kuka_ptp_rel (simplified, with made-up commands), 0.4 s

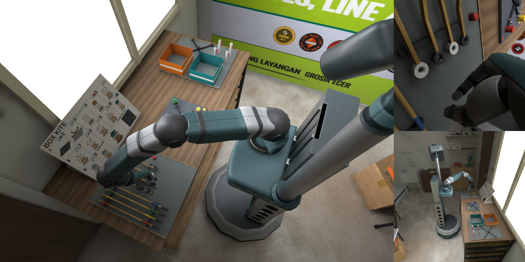R joints -37 67 69 81 107, 423 313 68, -62 25 -74, 2 -94 -33, 4, tips 15 33 125, 16 60 125, 6 44 75. Torso joints 698. Base. Camera 105 450 1076, 23 -42 -88, -91 -42 -3

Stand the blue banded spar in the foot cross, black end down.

PTP_REL {A1 -3.68, A2 12.65, A3 -23.67, A4 16.41, A5 3.82}
GRIP(4.5)
